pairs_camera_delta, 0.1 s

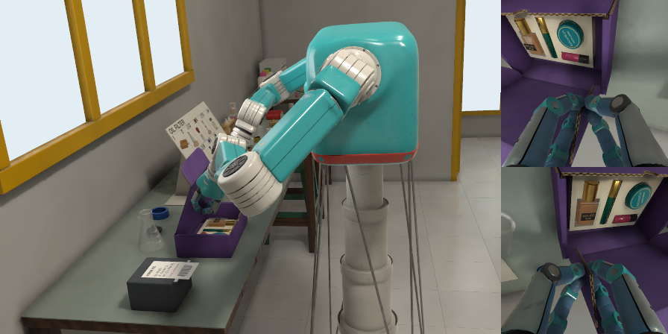R -90 34 1644, -44 90 5, -69 -30 -66, 4, tips 0 -8 122, 9 0 123, 0 9 123, -9 0 123. L -121 105 1450, -33 68 66, 46 72 -52, 4, tips 0 9 122, 8 0 123, 0 -8 123, -10 0 123. Base. Camera 685, -8 -95 -31

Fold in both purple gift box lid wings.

R: position x=+13 y=+15 z=+1 rotation rx=+0.9 ry=-2.1 rz=+9.2 grip=-4 thumb thumb_x=+0 thumb_y=+10 thumb_z=-6 index index_x=-17 index_y=+0 index_z=-10 middle middle_x=+0 middle_y=-17 middle_z=-11 ring ring_x=+16 ring_y=+0 ring_z=-10 | L: position x=+13 y=+14 z=+4 rotation rx=+2.7 ry=-4.1 rz=+8.4 grip=-4 thumb thumb_x=+0 thumb_y=-8 thumb_z=-4 index index_x=-14 index_y=-2 index_z=-9 middle middle_x=+1 middle_y=+18 middle_z=-11 ring ring_x=+18 ring_y=-2 ring_z=-11 | base forward=+0 left=+0 turn_left=+0.0
